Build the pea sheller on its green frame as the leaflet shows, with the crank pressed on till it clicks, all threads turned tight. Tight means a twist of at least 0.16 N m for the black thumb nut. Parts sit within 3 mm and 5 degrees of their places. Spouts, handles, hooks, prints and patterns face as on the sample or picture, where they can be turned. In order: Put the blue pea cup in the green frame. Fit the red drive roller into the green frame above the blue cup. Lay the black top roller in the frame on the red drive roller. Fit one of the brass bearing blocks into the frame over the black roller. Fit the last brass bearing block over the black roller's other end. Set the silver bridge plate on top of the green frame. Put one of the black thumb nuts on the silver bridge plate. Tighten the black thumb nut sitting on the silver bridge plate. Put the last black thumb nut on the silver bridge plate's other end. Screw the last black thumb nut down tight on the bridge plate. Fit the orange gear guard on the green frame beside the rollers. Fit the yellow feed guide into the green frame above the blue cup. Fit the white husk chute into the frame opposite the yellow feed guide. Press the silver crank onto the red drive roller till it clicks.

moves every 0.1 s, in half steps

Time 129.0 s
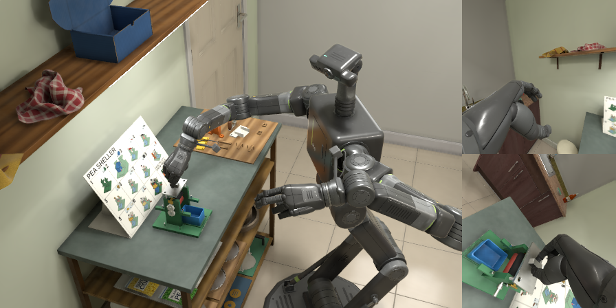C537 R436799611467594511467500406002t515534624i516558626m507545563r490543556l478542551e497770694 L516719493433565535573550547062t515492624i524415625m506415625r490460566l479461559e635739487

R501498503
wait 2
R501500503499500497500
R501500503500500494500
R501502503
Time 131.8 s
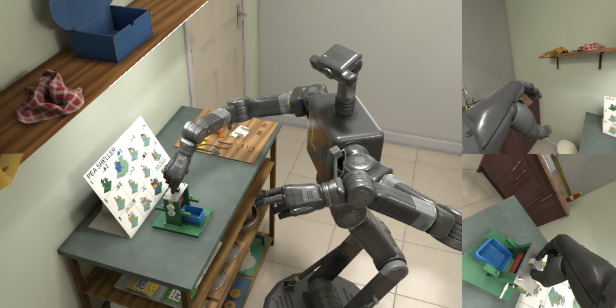C537 R436805611470595512468501405010t515529625i515565626m507544565r490542558l478541553e498772693 L516719493433565535573550547062t515492624i524415625m506415625r490460566l479461559e635739487

Rm500497505r500499503l501498504
Rm500498504r500497504l501498503
Ri500499499r500498504l501499503
Rm500500502
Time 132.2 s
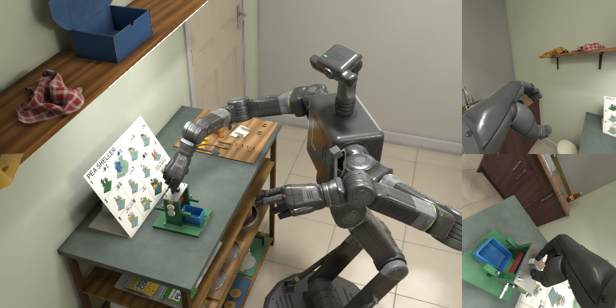C537 R436805611470595512468501405009t515529625i515564625m507541571r490539564l479539558e498772693 L516719493433565535573550547062t515492624i524415625m506415625r490460566l479461559e635739487

Rm500501502r500500502l501500502
hold
Rr500501501l500500501
Rm500501501r500501501
hold
R501494503m499501501
R501484503m499501501
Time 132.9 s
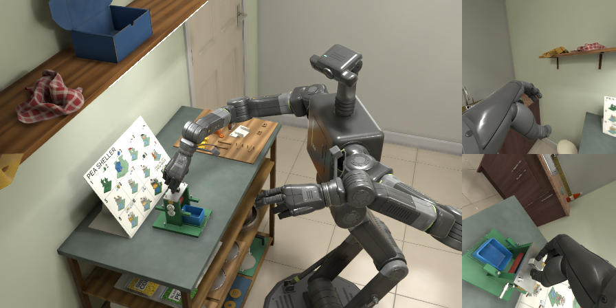C537 R436805611470595512468501405009t515529625i515564625m506543573r490540566l479539559e498772693 L516719493433565535573550547062t515492624i524415625m506415625r490460566l479461559e635739487

R502466501
R504448499
R504428499
R502412501
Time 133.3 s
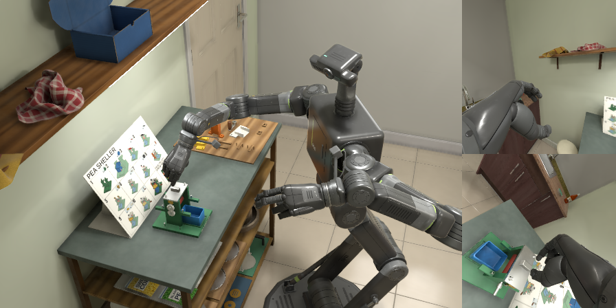C537 R437794611469595511468501405010t515529625i515564625m506543574r490540566l479539559e496768693 L516719493433565535573550547062t515492624i524415625m506415625r490460566l479461559e635739487

R499406502
R499412502
R499432502
R499452504
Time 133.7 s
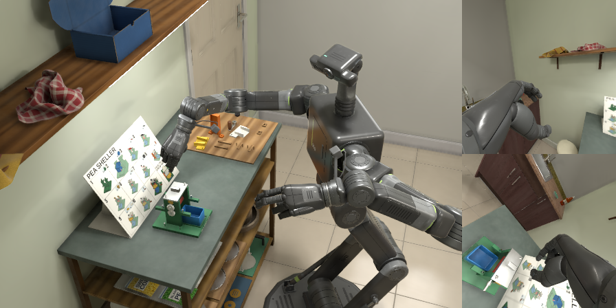C537 R437778611470595512468501405010t515529625i515564625m506543574r490540566l479539559e494761691 L516719493433565535573550547062t515492624i524415625m506415625r490460566l479461559e635739487

R499474504
hold
R499496502
R499498502
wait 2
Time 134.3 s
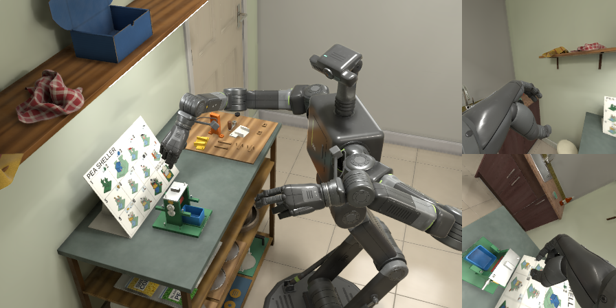C537 R437776611470595512468501405010t515529625i515564625m506543574r490540566l479539559e493759691 L516719493433565535573550547062t515492624i524415625m506415625r490460566l479461559e635739487

B507504500
B518512500
B531521500
B541528500
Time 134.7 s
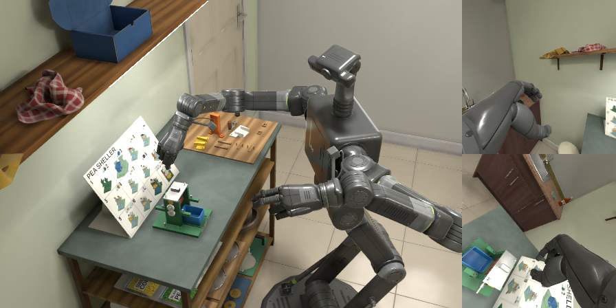C537 R433775607469594511468500405010t515529625i515564625m506543574r490540566l479539559e487759685 L513718489432565534572550547062t515492624i524415625m506415625r490460566l479461559e629739482

B548533499
B551535499
B550534499
B544529500
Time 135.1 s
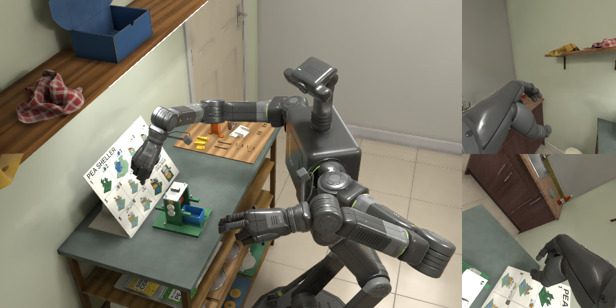C537 R413776588470595512468502405010t515529625i515564625m506543574r490540566l479539559e470759668 L492720469433566535573549547062t515492624i524415625m506415625r490460566l479461559e611739465

B534523500
B523515500
B510507500
hold
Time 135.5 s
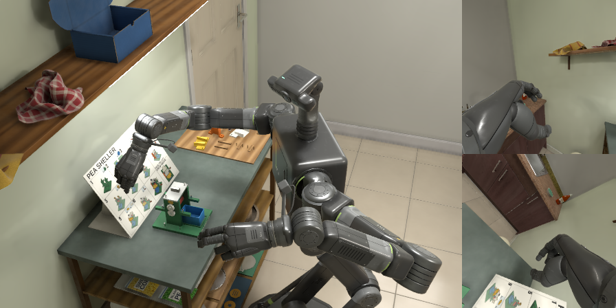C537 R403776580470595512468502405010t515529625i515564625m506543574r490540566l479539559e461759661 L482720461433566535573549547062t515492624i524415625m506415625r490460566l479461559e602739456

hold
hold
hold
hold
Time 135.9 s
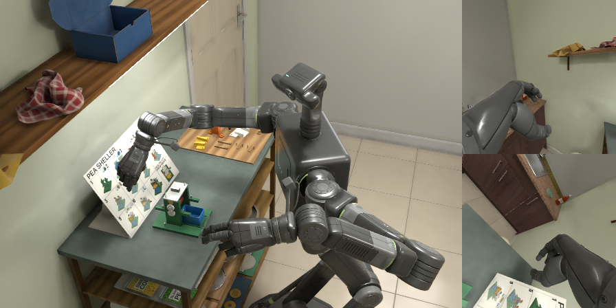C537 R405776581469595511468501405010t515529625i515564625m506543574r490540566l479539559e461759660 L484719462433565535573550547062t515492624i524415625m506415625r490460566l479461559e602739456

hold
hold
hold
hold
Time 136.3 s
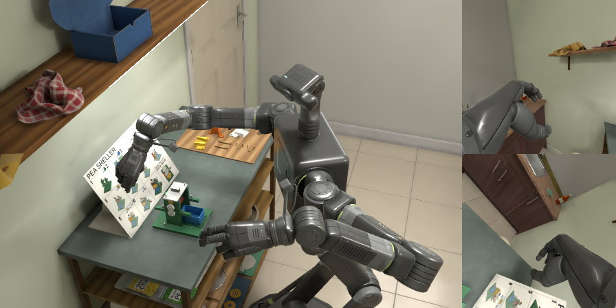C537 R404776580470595512468501405010t515529625i515564625m506543574r490540566l479539559e461759660 L483719462433565535573550547062t515492624i524415625m506415625r490460566l479461559e602739456

hold
hold
Rt500497501i500505502m500500504
Rt499485502i500518503m499502519
